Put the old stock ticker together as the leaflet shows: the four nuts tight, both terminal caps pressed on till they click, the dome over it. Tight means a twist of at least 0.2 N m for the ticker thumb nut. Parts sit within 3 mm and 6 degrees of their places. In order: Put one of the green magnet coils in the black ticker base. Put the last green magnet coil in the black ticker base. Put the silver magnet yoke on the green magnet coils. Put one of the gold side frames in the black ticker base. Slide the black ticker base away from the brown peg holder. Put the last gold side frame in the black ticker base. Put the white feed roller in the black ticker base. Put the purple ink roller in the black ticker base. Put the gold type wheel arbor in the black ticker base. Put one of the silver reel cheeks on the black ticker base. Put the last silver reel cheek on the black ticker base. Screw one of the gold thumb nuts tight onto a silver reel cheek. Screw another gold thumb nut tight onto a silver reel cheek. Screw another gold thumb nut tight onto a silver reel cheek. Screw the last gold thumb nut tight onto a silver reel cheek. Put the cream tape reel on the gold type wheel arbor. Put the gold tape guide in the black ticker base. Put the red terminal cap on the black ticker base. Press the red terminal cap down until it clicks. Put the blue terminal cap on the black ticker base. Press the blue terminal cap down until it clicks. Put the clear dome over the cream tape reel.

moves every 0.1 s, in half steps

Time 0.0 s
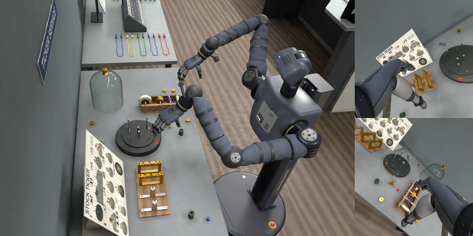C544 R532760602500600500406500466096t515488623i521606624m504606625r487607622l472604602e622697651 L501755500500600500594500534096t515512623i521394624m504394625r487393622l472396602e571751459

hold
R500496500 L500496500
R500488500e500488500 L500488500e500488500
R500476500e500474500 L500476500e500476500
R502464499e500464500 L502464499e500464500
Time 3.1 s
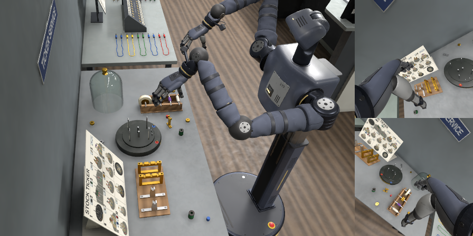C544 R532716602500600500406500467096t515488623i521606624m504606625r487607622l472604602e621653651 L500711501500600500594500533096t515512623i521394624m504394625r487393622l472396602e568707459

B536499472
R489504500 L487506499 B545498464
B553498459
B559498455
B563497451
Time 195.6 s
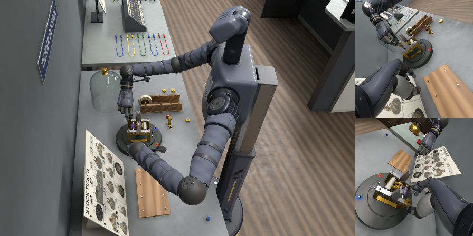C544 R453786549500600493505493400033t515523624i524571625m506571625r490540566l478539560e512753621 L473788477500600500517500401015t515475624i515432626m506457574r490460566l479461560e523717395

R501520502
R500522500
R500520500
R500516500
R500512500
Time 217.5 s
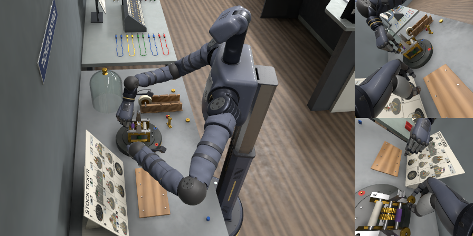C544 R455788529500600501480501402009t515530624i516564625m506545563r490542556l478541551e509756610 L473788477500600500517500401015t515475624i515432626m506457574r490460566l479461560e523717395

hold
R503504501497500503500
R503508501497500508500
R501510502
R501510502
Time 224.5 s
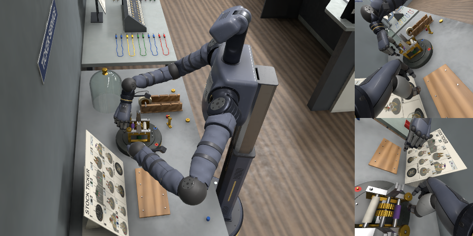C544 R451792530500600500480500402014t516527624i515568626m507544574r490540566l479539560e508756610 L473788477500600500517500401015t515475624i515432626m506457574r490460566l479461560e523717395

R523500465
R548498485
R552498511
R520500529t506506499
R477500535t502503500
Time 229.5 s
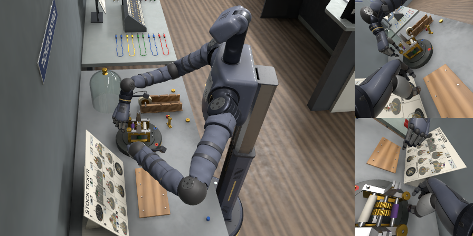C544 R449792531500600500480500402015t515526624i515568625m507544574r490540566l479539560e507756609 L473787478500600500517500401015t515475624i515432626m506457574r490460566l479461560e523717395

R516500481
R536500466
R549500482500498500500
R549500510
R520500529t506506499
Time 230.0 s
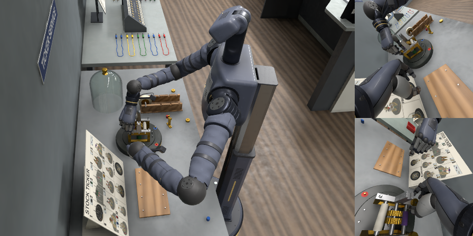C544 R459792529500600500481500402016t515525625i515568625m507544574r490540566l479539560e511758611 L473788477500600500517500401015t515475624i515432626m506457574r490460566l479461560e523717395

R478498537
R454500514t500501500
R448502493t499499500
R481502473
R523500465
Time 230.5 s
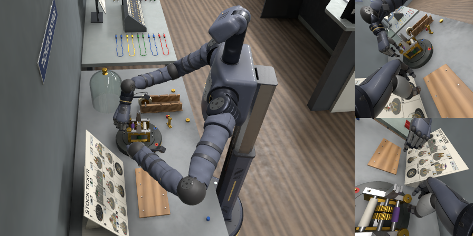C544 R451793528500600500481500402016t514525624i515568625m507544574r490540566l479539560e508756609 L472788478500600500517500401015t515475624i515432626m506457574r490460566l479461560e523717395

R548498485
R552498511
R520500529t506506500
R476500536
R452500515t501501500
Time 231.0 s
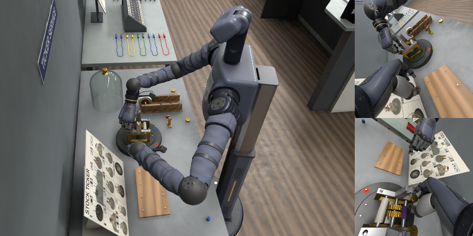C544 R456792532500600499481499402017t516526624i516573626m507544574r490540566l479539560e511757613 L473787477499600500517500401015t515475624i515432626m506457574r490460566l479461560e523717395

R448502493
R483502473t499499500
R523500465
R548498485
R552498511t504503500
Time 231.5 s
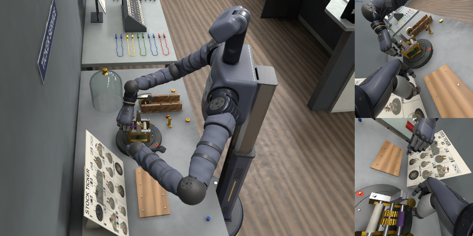C544 R455793527500600500481500402020t510521624i515568625m507544574r490540566l479539560e509757609 L473788478500600500517500401015t515475624i515432626m506457574r490460566l479461560e523717395

R520500529t507506500
R476500536t503503500
R452500515t500501500
R448502493t499500500
R483502473
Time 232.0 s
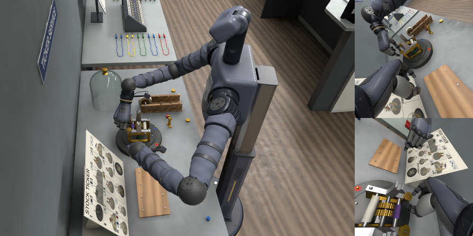C544 R451793531500600500481500402015t516526624i515569625m507544574r490540566l479539560e508756610 L473788477500600500517500401015t515475624i515432626m506457574r490460566l479461560e523717395

R523500465
R548498485
R552498511
R520500529t507506499
R477500535t503503500
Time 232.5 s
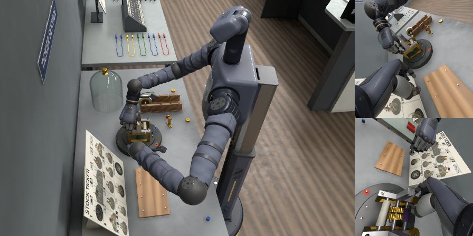C544 R458793530499600500481500402015t515525624i515568625m507544574r490540566l479539560e512758613 L473787478499600500517500401015t515475624i515432626m506457574r490460566l479461560e523717395

R454500514t500501500
R445502496t499499500
R465502493
R490500496
R502498499
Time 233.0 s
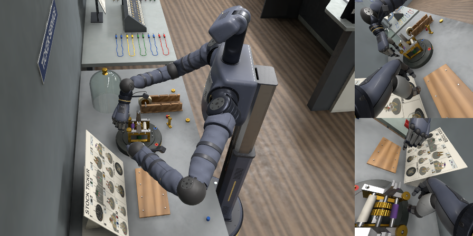C544 R449793531500600500481500402015t515525624i515568625m507544574r490540566l479539560e507755609 L473788477500600500517500401015t515475624i515432626m506457574r490460566l479461560e523717395

hold
hold
hold
R517502483
R535500469
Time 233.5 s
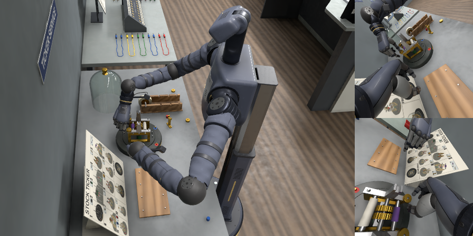C544 R452793528500600500481500402016t514525624i515568625m507544574r490540566l479539560e508756609 L473788478500600500517500401015t515475624i515432626m506457574r490460566l479461560e523717395

R548500485
R549498510
R519500527t506506500
R477500535t502503500
R453500517t500501500
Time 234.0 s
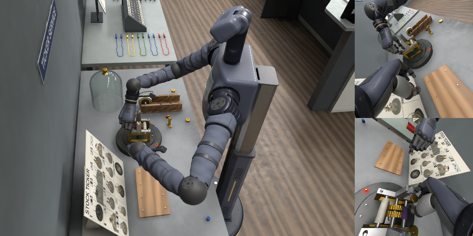C544 R457793531500600499481499402016t516526624i516571626m507544574r490540566l479539560e511757613 L473787477499600500517500401015t515475624i515432626m506457574r490460566l479461560e523717395

R448500493
R481502473
R521500466
R546498486
R551498510
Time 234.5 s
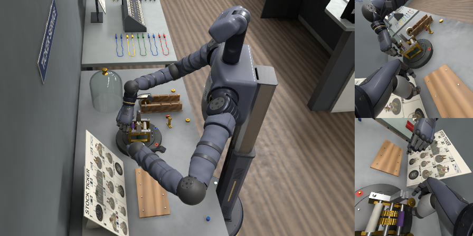C544 R455793527500600500481500402019t509521624i515568625m507544574r490540566l479539560e509757609 L473788478500600500517500401015t515475624i515432626m506457574r490460566l479461560e523717395

R522500528t507505500
R478500537
R454500514t501501500
R448502493
R481502473t499500500
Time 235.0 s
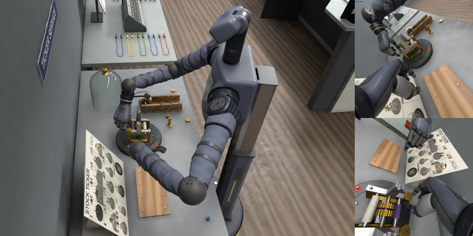C544 R450793530500600500481500402015t516526624i515568625m507544574r490540566l479539560e508756610 L473788477500600500517500401015t515475624i515432626m506457574r490460566l479461560e523717395

R523500465
R548498485
R552498511
R522498528t508505500
R478498537
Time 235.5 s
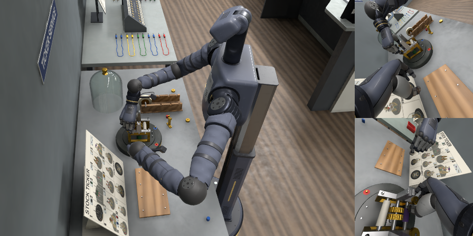C544 R458793531499600500481500402015t515526625i515568625m507544574r490540566l479539560e512758613 L473787478499600500517500401015t515475624i515432626m506457574r490460566l479461560e523717395

R454500514t501501500
R444500494t499495500i499502500
R461490494t499493500i499503499
R490478497t500496500i500503500
R514474497t500492500i500507500
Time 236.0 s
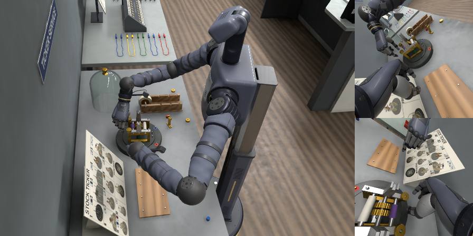C544 R450790531500600500481500402023t515521625i515574625m507544574r490540566l479539560e507755610 L473788478500600500517500401015t515475624i515432626m506457574r490460566l479461560e523717395

R524476495
R524480495i500505500
R520482496
hold
R504496500
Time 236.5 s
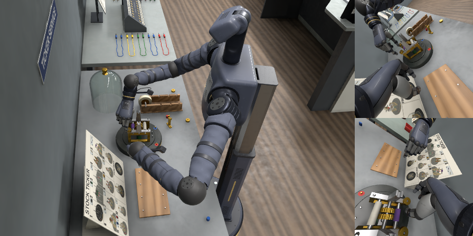C544 R454785530500600500481500402032t515514625i515579626m507544574r490540566l479539560e507754612 L473788477500600500517500401015t515475624i515432626m506457574r490460566l479461560e523717395

hold
hold
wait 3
R502500499
hold
hold
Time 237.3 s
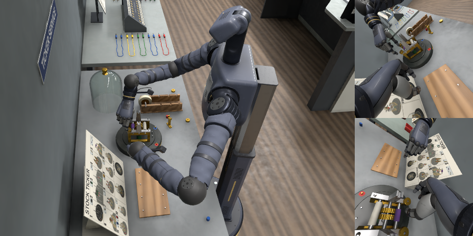C544 R455785530500600500481500402032t515514625i515579625m507544574r490540566l479539560e507754612 L473788477500600500517500401015t515475624i515432626m506457574r490460566l479461560e523717395

hold
Rt500499500i500501500m500500501
Rt500494501i502508501m499500512
R500500500t500484500i504514501m498513534
Rt500478499i505521499m499536546
Rt500480498i506518498m501557536
Ri505512498m502543516
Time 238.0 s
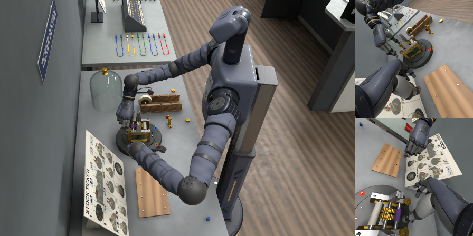C544 R455785529500600500481500402082t515492624i521601625m505577623r490540566l479539560e507755612 L473788477500600500517500401015t515475624i515432626m506457574r490460566l479461560e523717395

Rm501526502
Rm500512500
Rm500507500
hold
Rt500509501i500494501m500495499
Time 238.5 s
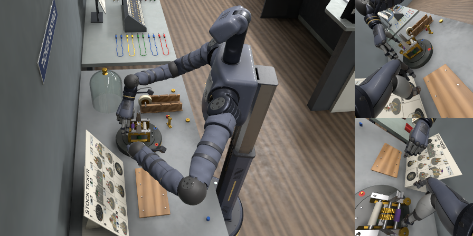C544 R455785529500600500481500402096t515488623i524605624m506606626r490540566l479539560e507755612 L473788477500600500517500401015t515475624i515432626m506457574r490460566l479461560e523717395

R500500500500496500500t500516502i500487501m500488500
R501500502498492501500t500515501m500488500
R501500502497492499500t500512500i500494499m500488500
R503500501497492499500t500510500i500493499m500488500
R502498499498492501500t500513500i500490500m500488500
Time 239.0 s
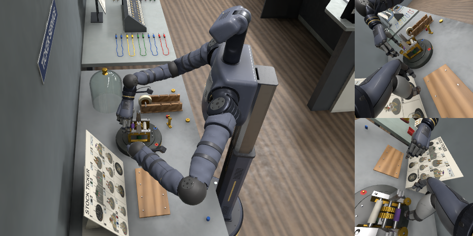C544 R455785530500600498487498401066t515508625i523590626m506588625r490540566l479539560e507754612 L473788478500600500517500401015t515475624i515432626m506457574r490460566l479461560e523717395

R500500500498492501500t500512500i500489500m500488500
R501500502498492501500t500510500i500489500m500488500
R501500502497492499500t500503500i500489500m500495500
R501500502497492499500t500502500i500495500m500495500
R500500500498492501500t500499500m500499500
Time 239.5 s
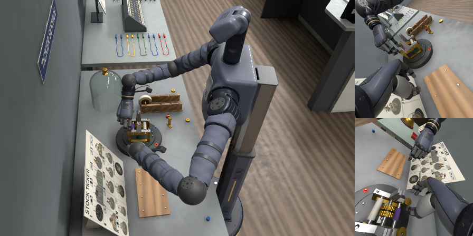C544 R455785530500600496494496400039t515520625i523573626m506574625r490540566l479539560e507754611 L473788478500600500517500401015t515475624i515432626m506457574r490460566l479461560e523717395

R502498499498492501500t501508499i500497499m500495499r500500499l500500499
R502498499498492501500t500503500i500497500m500498500r500499500l500499500
R501500502497492499500t500507499i500495499m500496499r500500499l500500499
R501502502497492499500t500498500i500499500m500500501r500500501l500500501
R501506502498492501500t500498500
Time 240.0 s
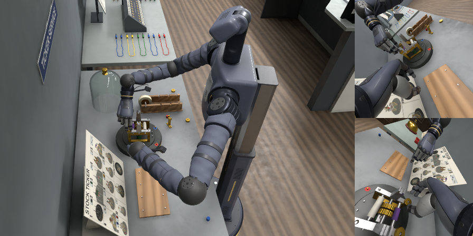C544 R455785530501600494502494400029t515526624i523569625m506570625r490540566l479539559e506753611 L473788477500600500517500401015t515475624i515432626m506457574r490460566l479461560e523717395

R500512500498492501500m500501500
R502518499
R502520499r500500499l500500499
R501520502
R501518502
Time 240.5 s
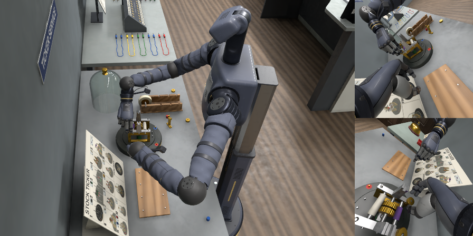C544 R456790530501600493506493400032t515523624i523570625m506571625r490540566l478539560e507755610 L473788477500600500517500401015t515475624i515432626m506457574r490460566l479461560e523717395

R500516500
R500512500
hold
hold
Rt500505500i500496500m500496500
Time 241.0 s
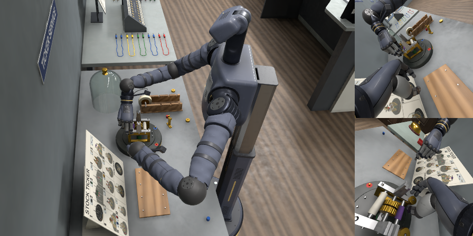C544 R456792530500600493506493400032t515523624i523570625m506570625r490540566l478539559e508755610 L473788477500600500517500401015t515475624i515432626m506457574r490460566l479461560e523717395

Rt500512500i500489500m500489500
Ri500489500m500489500
Rt500503500i500499500m500499500
Rt501514495i499497498m500495496r500500498l501500499
Rt503526489i498492496m499489494r500500497l501500497
